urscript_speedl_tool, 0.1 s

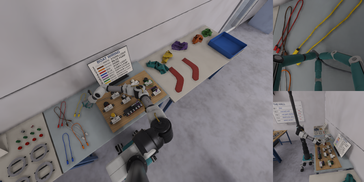R -521 1069 390, -68 72 -15, 70 70 15, 8, tips 0 -13 199, 8 4 199, -8 4 199. Base. Camera 1104, 0 89 46, 100 0 0

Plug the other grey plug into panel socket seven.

speedl(in_tool([-0.038, -0.120, -0.141, -0.21, -0.03, -0.10]), a=5)
rq_move(254)
set_thumb([0.000, 0.000, 0.000])
set_index([0.000, 0.000, 0.000])
set_middle([0.000, 0.000, 0.000])
set_base([0.000, 0.000, 0.00])
